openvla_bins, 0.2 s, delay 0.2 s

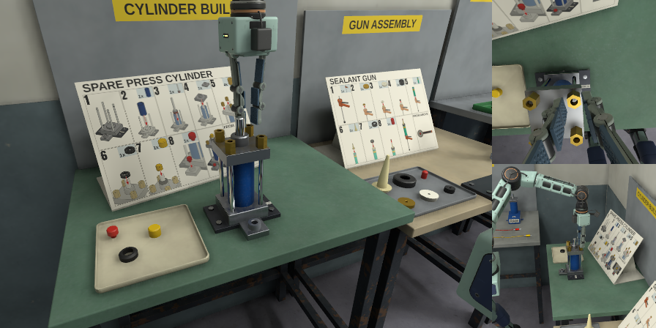R 5 -101 634, 1 90 43, 83 -25 51, 25. Base. Camera 400, -1 -90 -44

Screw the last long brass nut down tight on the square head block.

127 128 128 127 53 92 47 128 128 128
